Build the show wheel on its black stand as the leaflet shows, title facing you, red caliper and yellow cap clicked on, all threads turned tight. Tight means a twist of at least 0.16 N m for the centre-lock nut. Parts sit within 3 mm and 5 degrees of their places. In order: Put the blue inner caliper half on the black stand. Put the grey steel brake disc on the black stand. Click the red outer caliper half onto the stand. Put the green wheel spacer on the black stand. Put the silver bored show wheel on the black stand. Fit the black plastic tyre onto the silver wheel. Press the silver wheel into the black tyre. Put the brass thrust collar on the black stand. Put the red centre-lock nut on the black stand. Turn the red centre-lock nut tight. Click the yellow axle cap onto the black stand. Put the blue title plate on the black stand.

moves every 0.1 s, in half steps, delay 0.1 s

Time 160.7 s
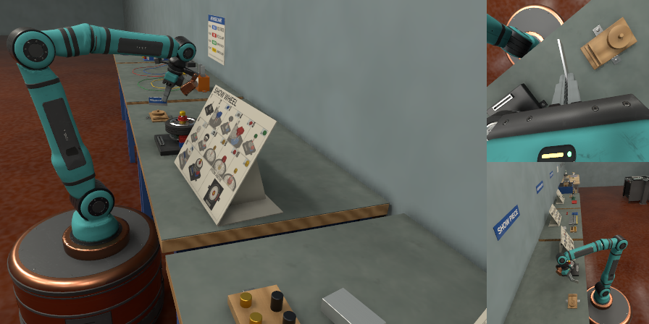C524 R418603646463593504510500600003

R510476401498550498500
R512478403498550499500
R511480402497548499500
R513484402498548501500
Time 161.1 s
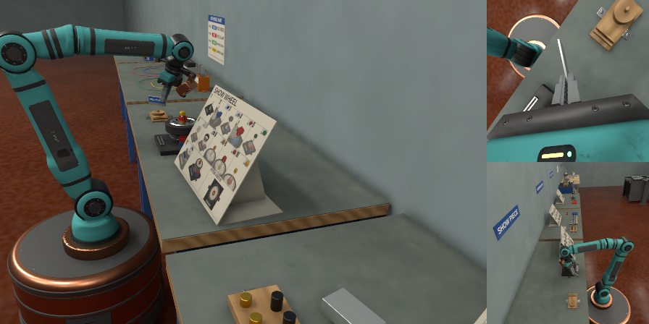C524 R420599628466593515540500592003

R513486401498548501500
R512488402499550498500
R512490401499550498500
R513494400499550498500
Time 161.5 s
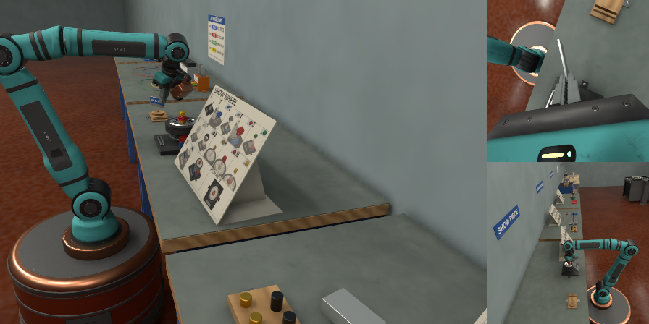C524 R422597615470592523560500580003

R514500400497548500500
R515506400497548500500
R516514400497548500500
R515524401497548500500
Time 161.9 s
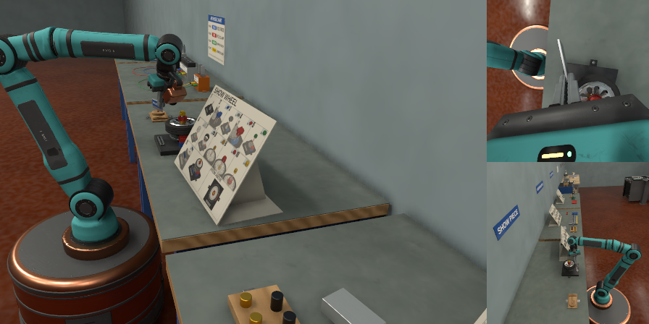C524 R424597599477592531580499560003

R514544409497544501500
R512566422497538501500
R507578448498526499500
R503580471
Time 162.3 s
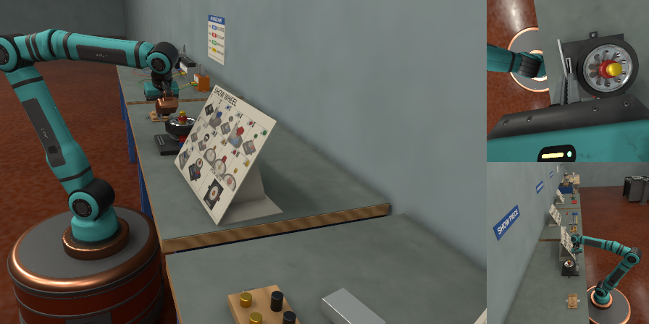C524 R427603584485592535592500538003

R502576490
R501568498
R500548500
hold
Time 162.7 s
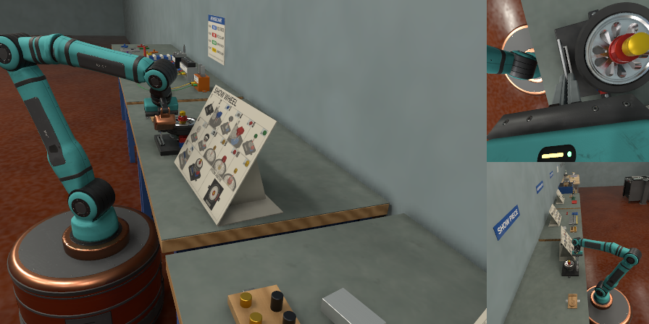C524 R427615580488593536594500533003

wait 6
R499498502
hold
hold
R500502500
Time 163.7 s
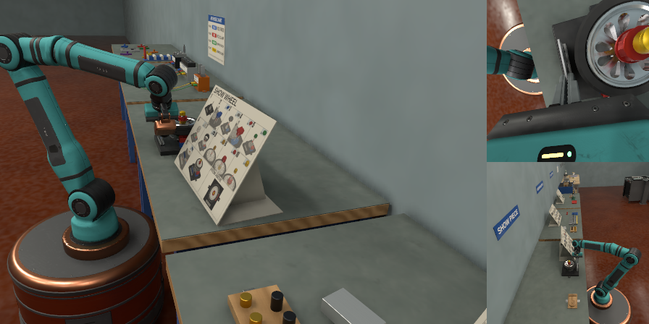C524 R427619580488593535594500533003

R500506500
R500510500
R499510502
hold
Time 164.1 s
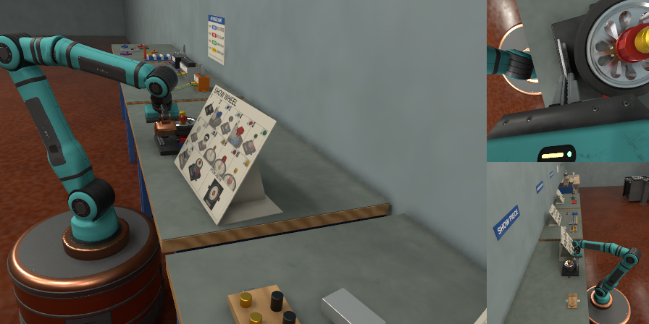C524 R428620580488593535594500533003

hold
R498502499
hold
hold
R498500499
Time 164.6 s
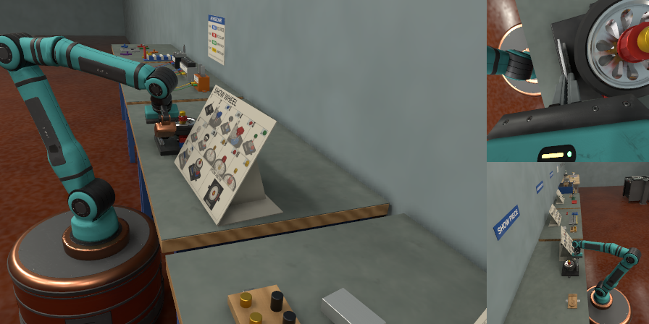C524 R428620580488593536594500533003

R496498501
hold
hold
R499500502
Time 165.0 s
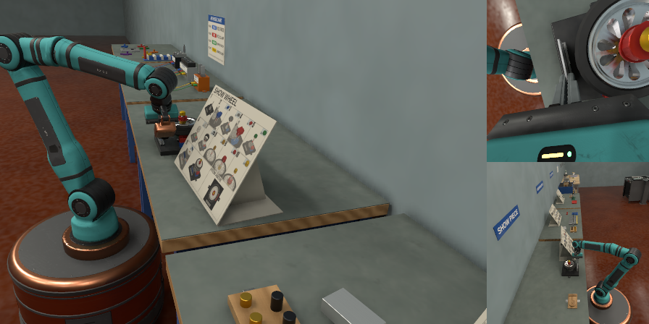C524 R427621580488593535594500533003

R500504500
R502508501
R500512500
hold
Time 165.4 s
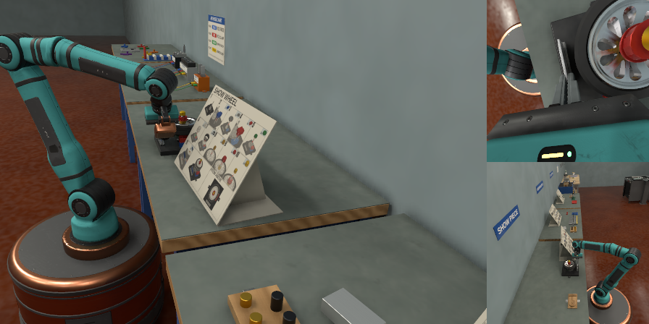C524 R428622580488593535594500533003

hold
hold
hold
R499500502500500500510
hold
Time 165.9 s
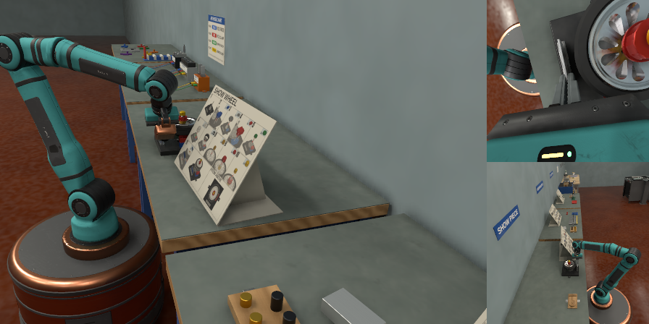C524 R427622580488593535594500533003

hold
hold
R499484496
R503458484
R507432475
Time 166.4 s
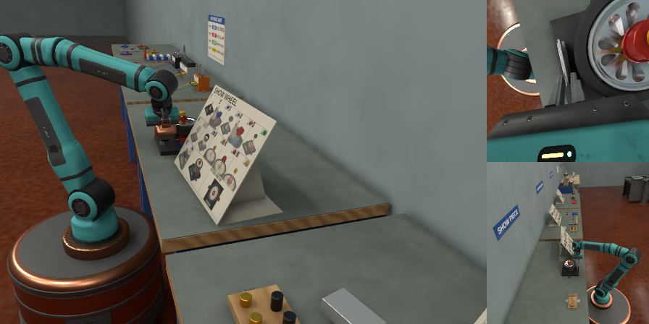C524 R428622580488593535594500533013

R511412468
R507404467496500499500
R498400470489500496500
R485406471479500493500
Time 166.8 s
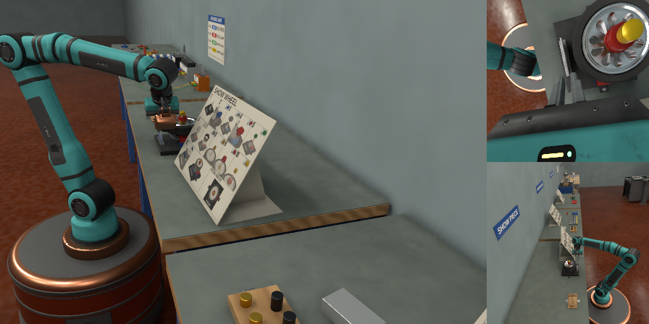C524 R429608575488593535595500533013

R471416475468500489500
R462426474462500487540
R458432475458500486540
R462434476462500487540
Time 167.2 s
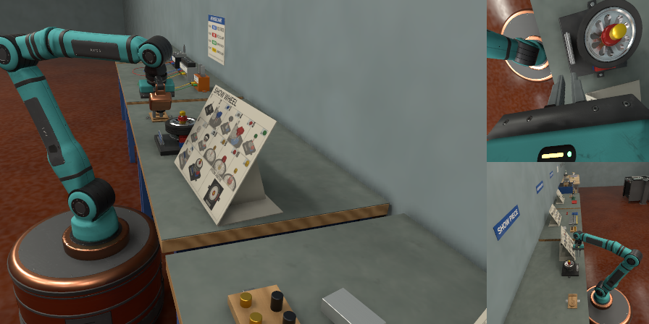C524 R426597571493597521595500533020

R469434481468500489540
R479446486477500492540
R487464494486500497529
hold
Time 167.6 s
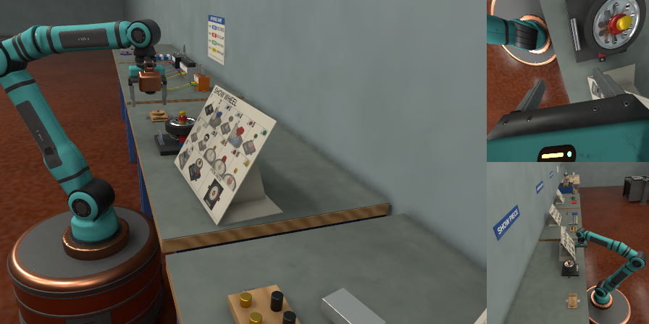C524 R421586568500600503595499533101

hold
R500498500500500500500
hold
hold
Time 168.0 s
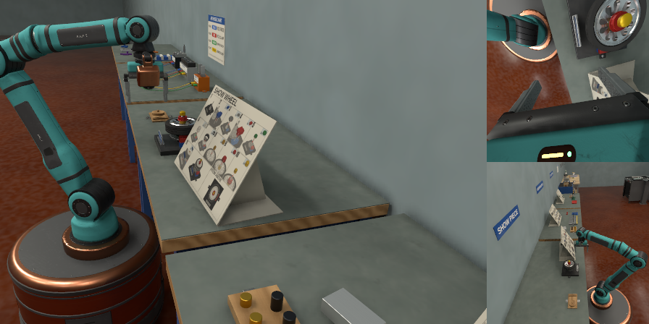C524 R420584567500600500594500533110

R499500502
hold
hold
hold
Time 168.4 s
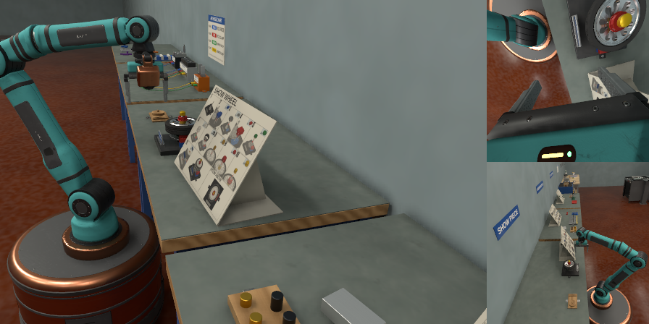C524 R420584567500600500594500533110

R499500502
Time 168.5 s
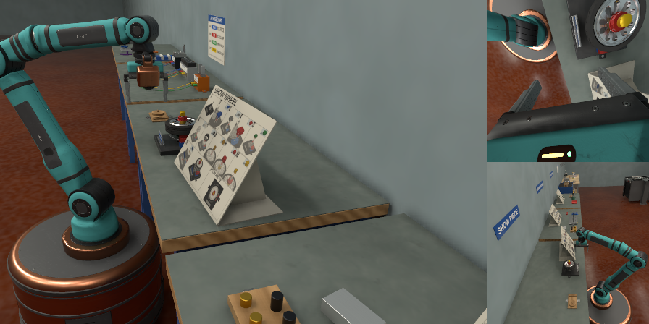C524 R420584567500600500594500533110

hold
hold
hold
hold
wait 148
done
